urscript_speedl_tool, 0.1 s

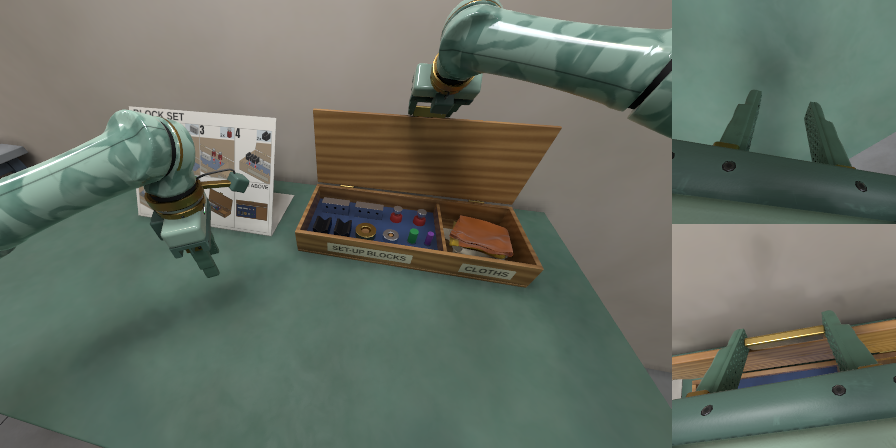R 210 182 567, 12 68 73, 99 1 -17, 70. L -223 343 275, 0 100 -1, 35 -1 -94, 43. Base. Head 0 43. Camera 1341, 0 68 73, 100 0 0

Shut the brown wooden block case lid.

speedl(in_tool([-0.071, -0.002, -0.066, -0.04, 0.10, 0.01]), a=5) # right
rq_move(101) # right
speedl(in_tool([0.000, 0.000, 0.000, 0.00, 0.00, 0.00]), a=5) # left
rq_move(155) # left
set_base([0.000, 0.000, 0.00])
set_head([0.00, 0.00])
